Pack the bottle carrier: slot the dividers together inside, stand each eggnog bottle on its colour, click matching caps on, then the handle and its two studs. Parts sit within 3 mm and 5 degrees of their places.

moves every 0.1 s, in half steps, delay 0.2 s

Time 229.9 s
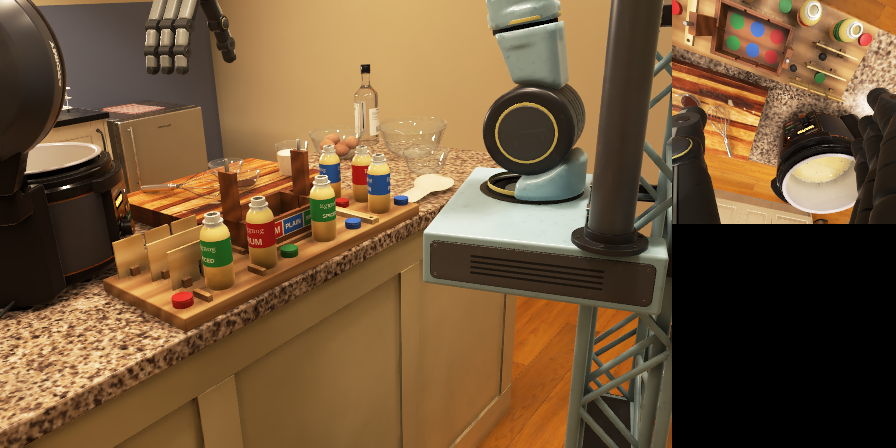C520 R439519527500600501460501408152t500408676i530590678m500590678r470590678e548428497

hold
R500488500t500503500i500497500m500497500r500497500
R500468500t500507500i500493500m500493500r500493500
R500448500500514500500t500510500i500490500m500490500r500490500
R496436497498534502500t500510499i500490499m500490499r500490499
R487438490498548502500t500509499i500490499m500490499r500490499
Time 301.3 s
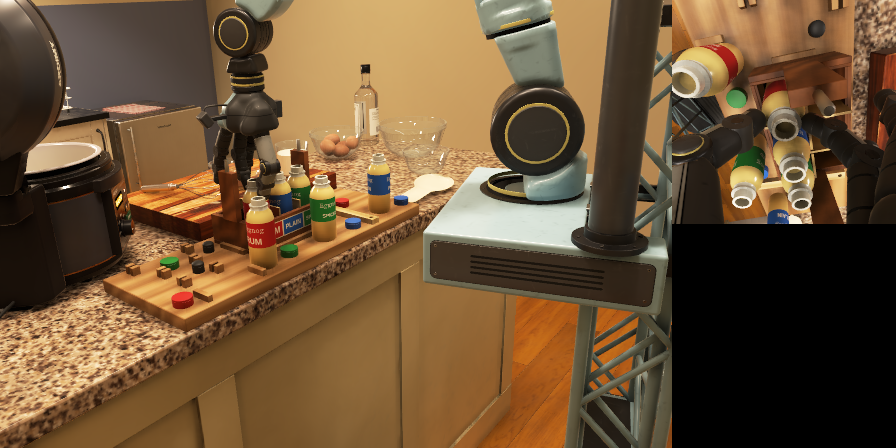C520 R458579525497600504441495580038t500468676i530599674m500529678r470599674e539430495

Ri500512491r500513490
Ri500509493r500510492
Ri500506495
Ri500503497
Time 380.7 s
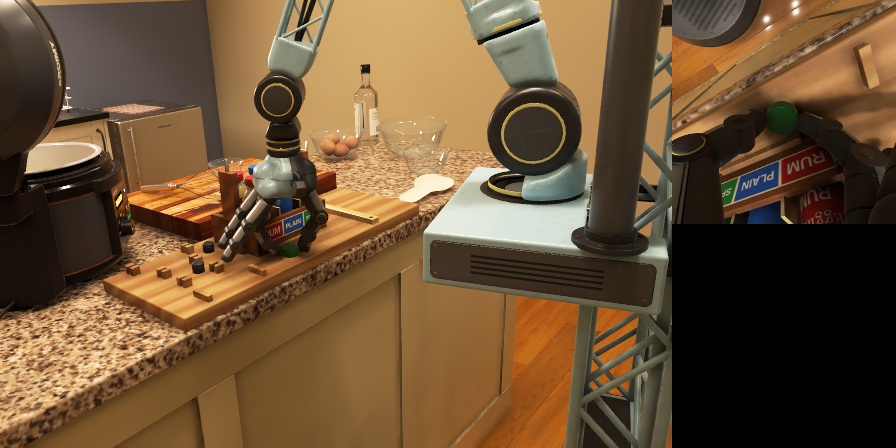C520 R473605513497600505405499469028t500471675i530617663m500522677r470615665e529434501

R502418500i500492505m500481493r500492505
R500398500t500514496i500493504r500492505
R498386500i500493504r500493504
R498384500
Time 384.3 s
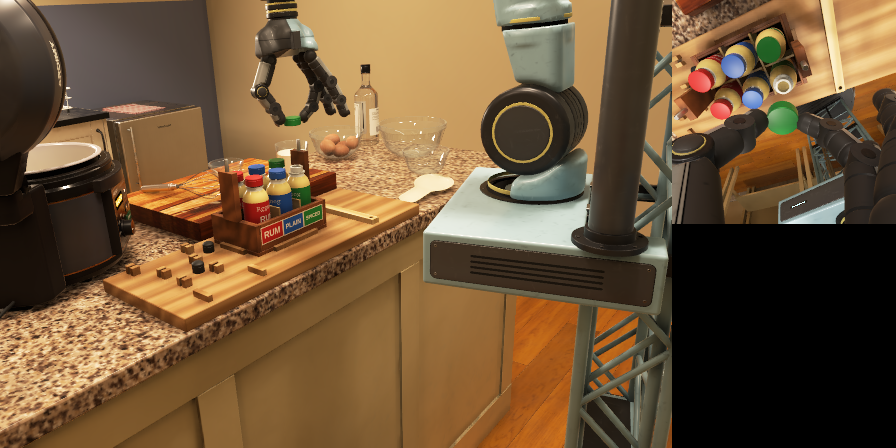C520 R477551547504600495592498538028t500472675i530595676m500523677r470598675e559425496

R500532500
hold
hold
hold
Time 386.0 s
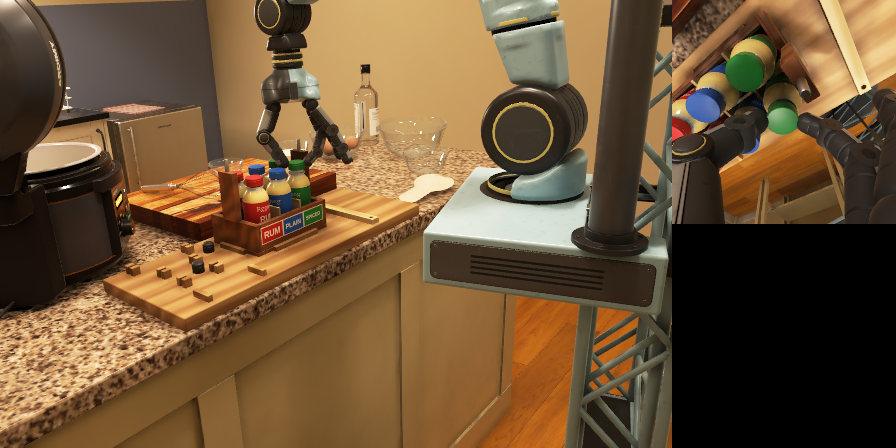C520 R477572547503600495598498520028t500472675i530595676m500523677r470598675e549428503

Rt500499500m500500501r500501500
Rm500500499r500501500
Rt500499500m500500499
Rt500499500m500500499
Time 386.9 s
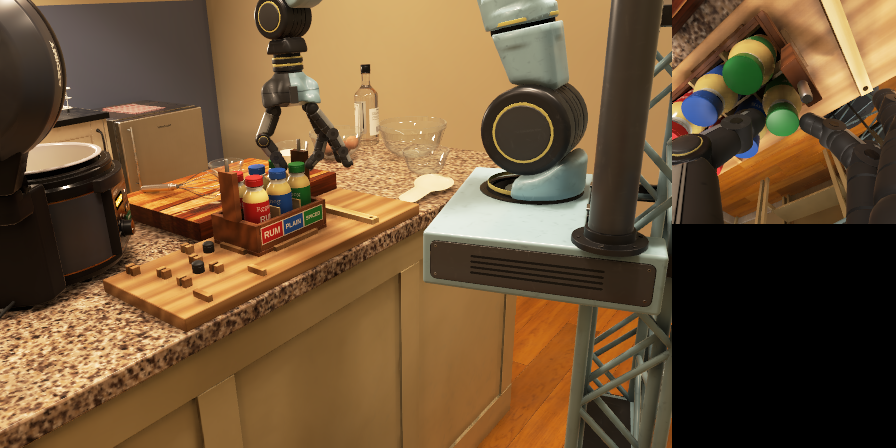C520 R477574547503600495598498520037t500467675i530595676m500527677r470598675e548428503

Ri500520487r500519488
Ri500516489r500516488
Ri500512490r500510492
Ri500509493r500506495
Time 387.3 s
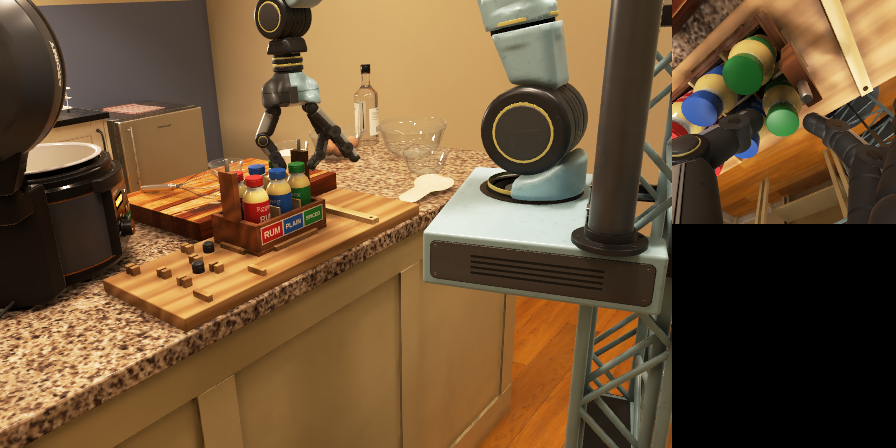C520 R477574547503600495598498520040t500467675i530613666m500530678r470616664e548428503

R500498500r500503497
R502490500i500503498r500502498
R502480500i500501499
R500470500
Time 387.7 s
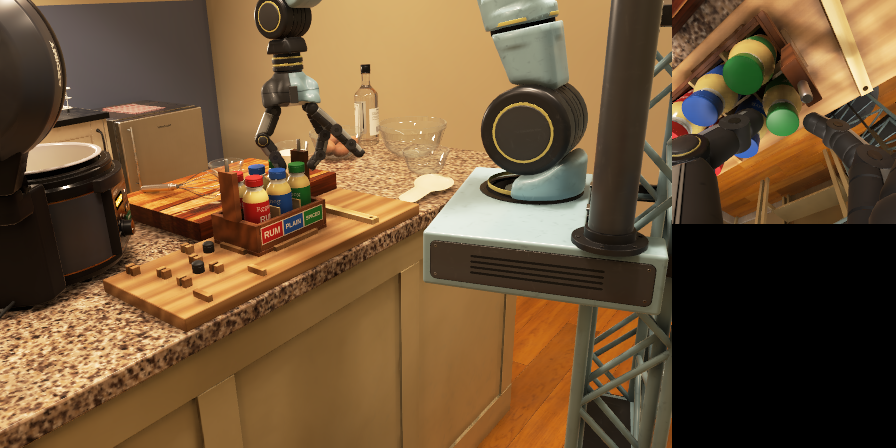C520 R477574547503600495598498520040t500467675i530624658m500530678r470623658e548428503

R500466500500498500500m500498500
R498470502502486500500t500504500m500495500
R500474500502470502500t500508500m500492500
R498474500501452504500t500510500m500490500
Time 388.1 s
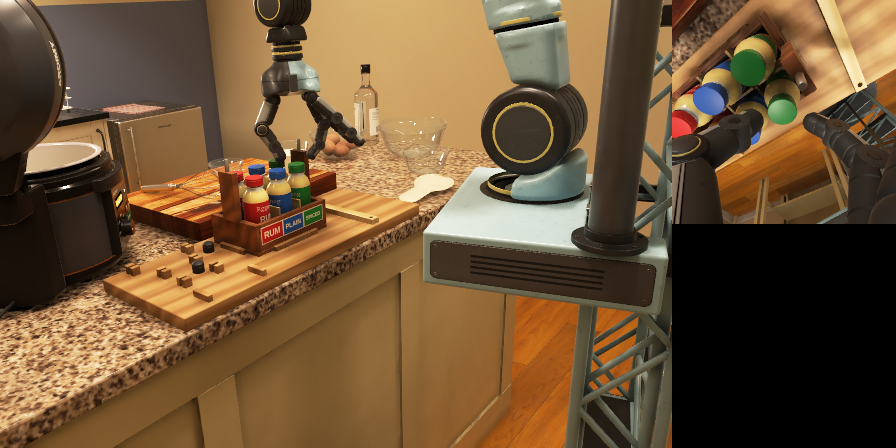C520 R477568547503600495598498521040t500467675i530622660m500530678r470624657e551427501

R500474500503440505500t500511501m500489500
R500488500503436505500t500510501m500495500
R500508498503438505500t500504500m500495500
R500526500501452504500t500504500
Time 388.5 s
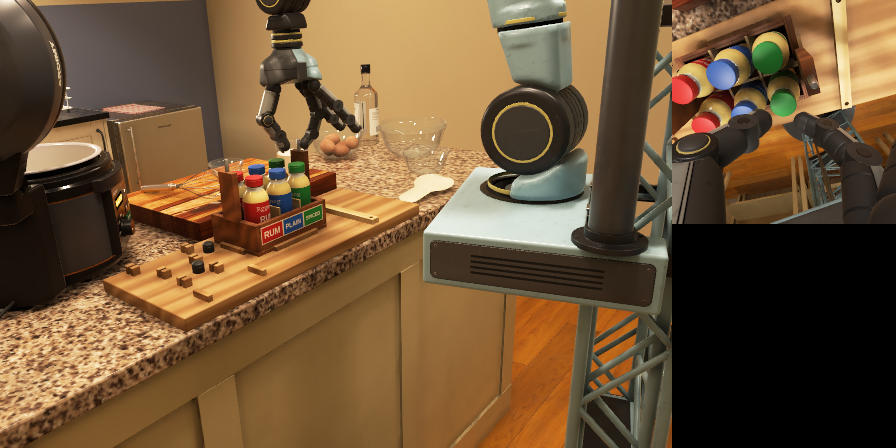C520 R477563547501600498584500554018t500477676i530621660m500518678r470624657e555426499

R500528502499466504500t500503499i500502498m500493498r500499501
R502520500500482502500t500502500i500503497m500499500r500501500
Ri500505496
R500500498
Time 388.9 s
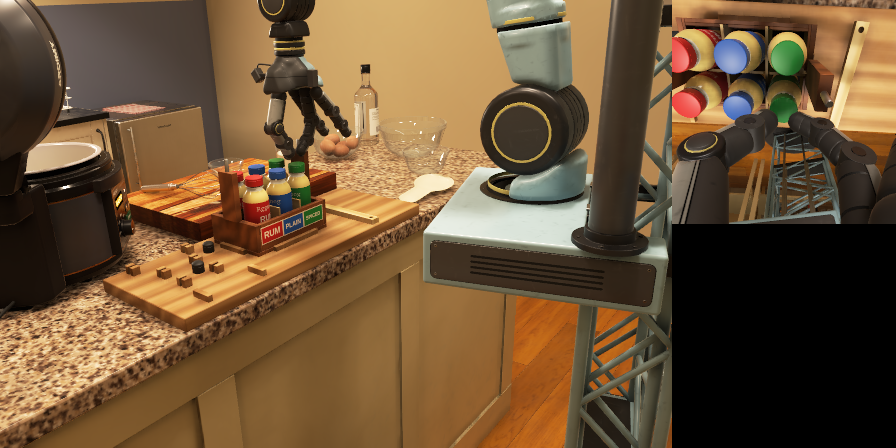C520 R477567547499600498563502578008t500482676i530621660m500513677r470624657e554426500

Ri500504496
Ri500501499
hold
Rt500504500m500497500
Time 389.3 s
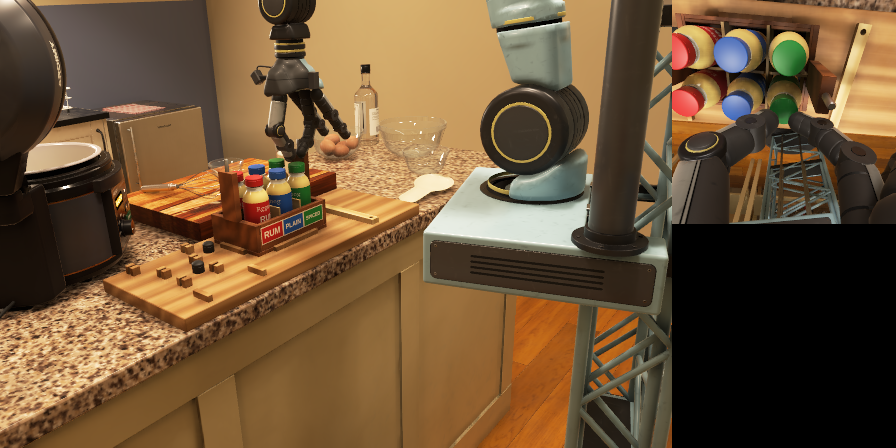C520 R477568547499600499562502578009t500482676i530625657m500515678r470624658e554427500

Rt500505500m500495500
Rt500505500m500495500
Rt500505500m500495500
Rt500505500m500496500
Rt500508497i500497502m500488495r500499500
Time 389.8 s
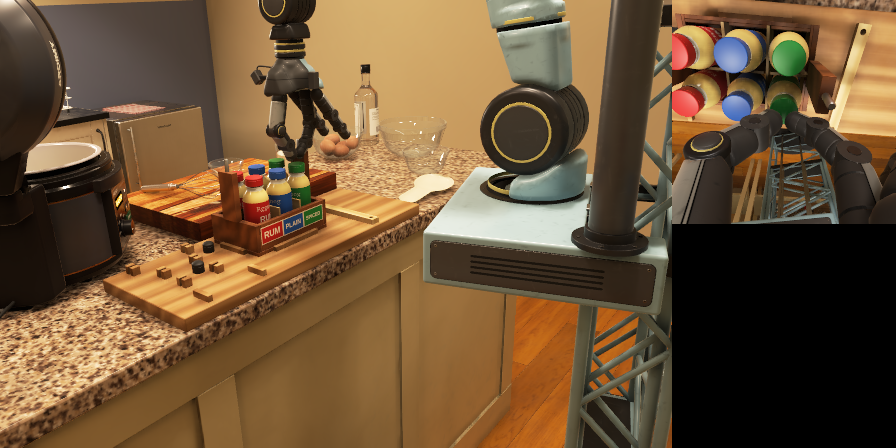C520 R477568547499600499562502578000t500487676i530625657m500510678r470624658e554427500

R500508500t500518491i500494505m500472485r500496503
R500522500t500514493i500493506m500478489r500489509
R500534500t500507497i500492506m500488495r500488509
R500536500t500501499i500492506m500497499r500490507
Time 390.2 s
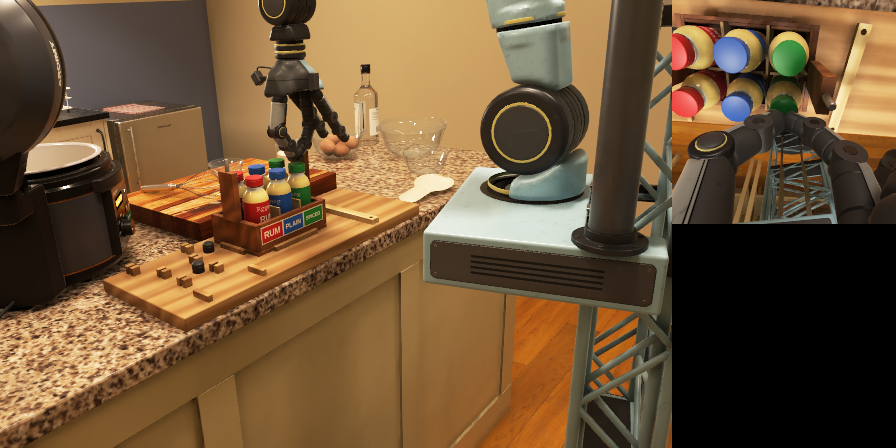C520 R477569547499600499562502578000t500490675i530621660m500507678r470618663e554427500

R502538500t500512494i500492506m500481490r500499501
Rt500523488i500492505m500465479r500504497
R500528500t500529483i500492505m500456470r500505496
R502512502t500529484i500492505r500502498
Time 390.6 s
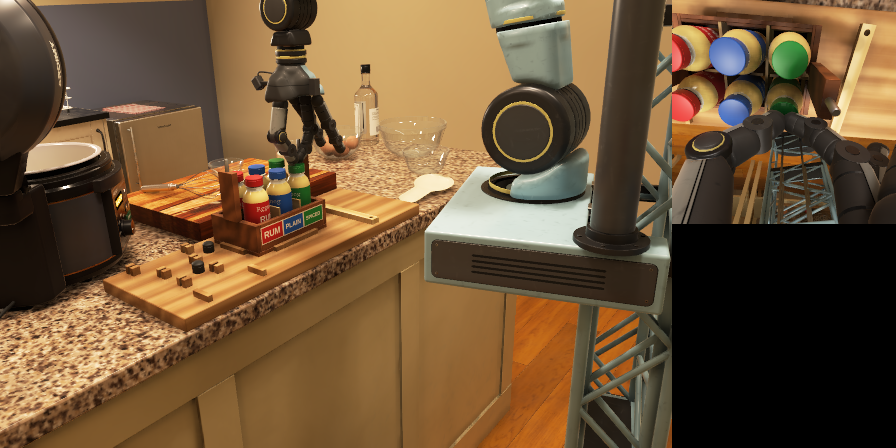C520 R477571547498600498562502578000t500490674i530612667m500508676r470606671e552427501

R502496502i500492505m500456471r500502499
R502480502i500492505r500503498
R488474510t500497502i500521485m500501502r500520484
R465478529t500499502i500524483m500500501r500519485e484504522
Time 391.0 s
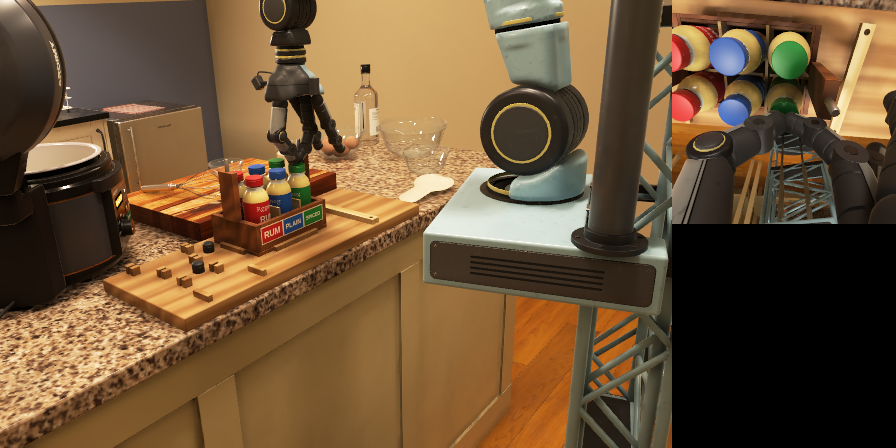C520 R477570547499600498562502578000t500491674i530602673m500507677r470605672e553427501

R448494544t500510496i500516488m500481491r500514489
R450506549t500523487i500499501m500463477r500504497
R514500490t500532481i500492506m500456468r500497503
Ri500492506m500456468r500494505
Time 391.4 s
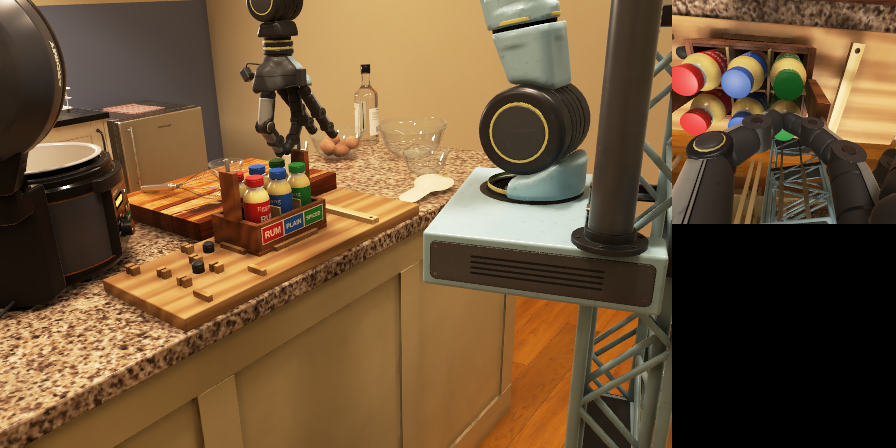C520 R470566553499600499562501578000t500488676i530621660m500506678r470618662e550428504

Rt500529482i500492506m500457468r500493505
Rt500528482i500492505m500458468r500493505
Rt500527482i500492505m500459468r500494504
Rt500523485i500492505m500464474r500492505
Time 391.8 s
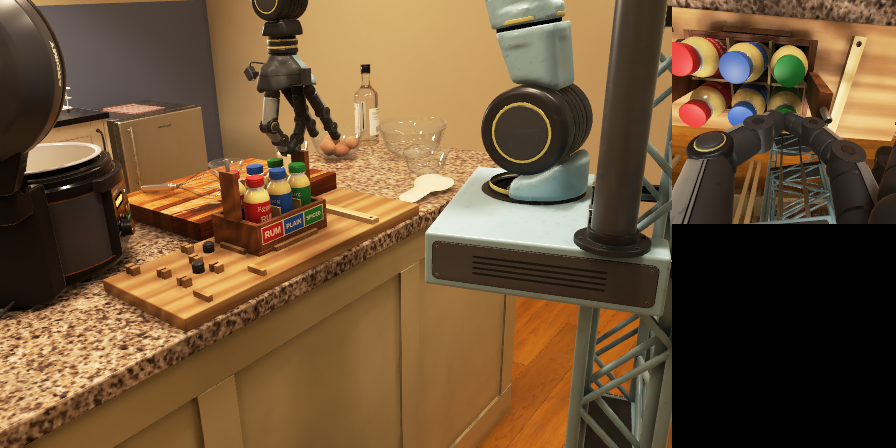C520 R473566550499600499562501578000t500490675i530612667m500506677r470612667e552427503

R497500504t500518489i500492505m500471481r500492505
R474506526t500512493i500492505m500479488r500492505
R450510547t500506496i500491504m500488493r500492505
R457524544t500501498i500491504m500498498r500491504
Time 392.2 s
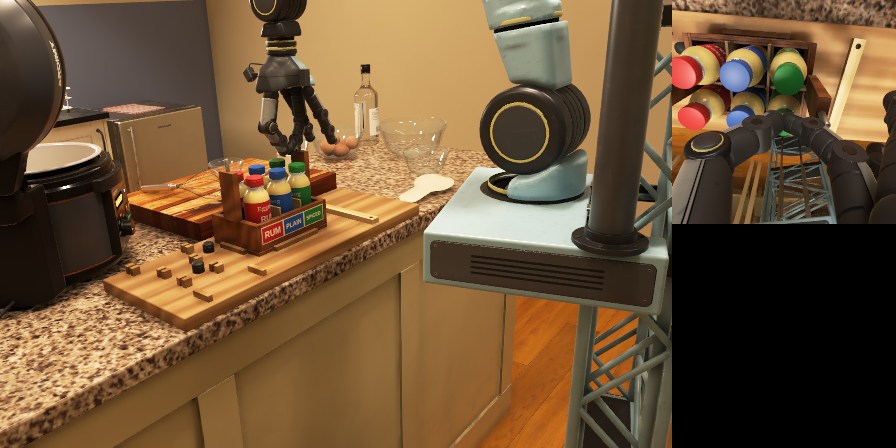C520 R472566550499600499562502578000t500489674i530602674m500505676r470604673e551427503

R480534521t500497500i500496502m500503501r500501499
R500534500i500502499m500503501r500509494
R503534496t500503499i500510495m500496499r500509494
R503536496t500516494i500511493m500479489r500506496
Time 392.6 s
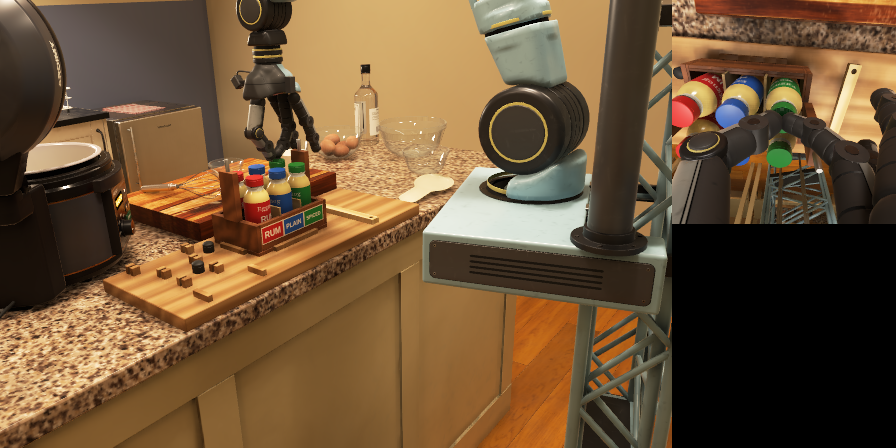C520 R465570557499600498562502578000t500487673i530594677m500506675r470597676e543431510

Rt500526487i500507496m500463476r500500499
R504520499t500529485i500499500m500460473r500496502
R504504501t500528486i500495503r500493503
R504488499500502498500i500493503r500493504
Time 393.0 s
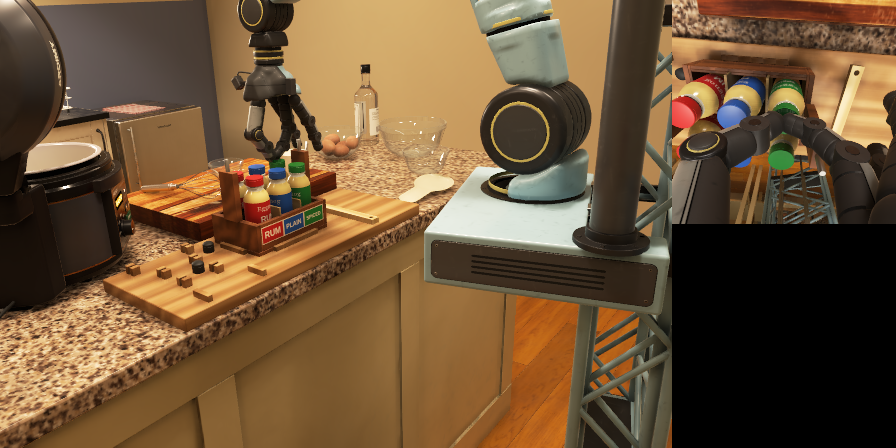C520 R465571557498600498562503578000t500489672i530603672m500505674r470604672e543431510

R503474496i500495503m500459473
R485472477t500527486i500496502m500458472r500496502
R465482456t500528485
R454500444
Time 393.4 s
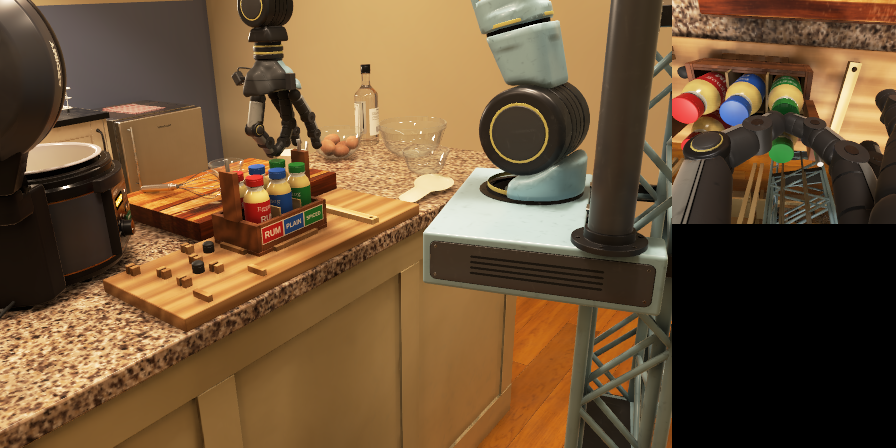C520 R465568557499600498563502577000t500490673i530597675m500506676r470597675e544430509

R458510449m500457470
R475520468t500529484i500499500
R488530484t500526485i500496501m500459472r500492504
R493538491t500520489i500492503m500466479r500491505
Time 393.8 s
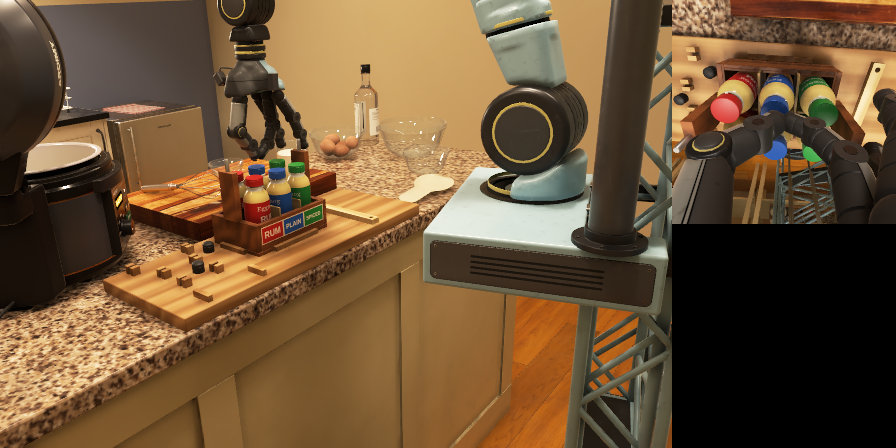C520 R457568547499600499563502578000t500491674i530595676m500506676r470605671e542430506

R497542493t500515492i500491503m500474485r500492505
R499538496i500492503r500492505
Rt500525485i500501500m500459472r500492505
R499522496t500527485i500506498m500457471r500492505
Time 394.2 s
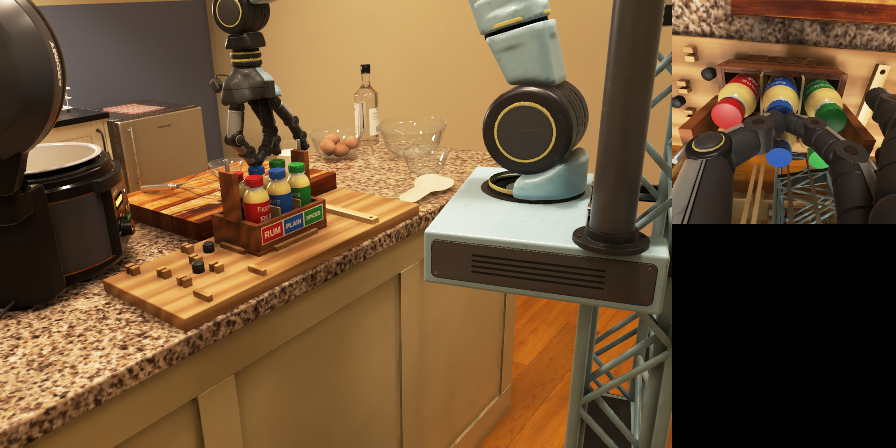C520 R457571546501600500562500578000t500491673i530587679m500507676r470613666e538431507

R499506496i500507497
R499492496i500505498r500492505
R497478493i500503499m500456471
R482474475i500502499r500492505
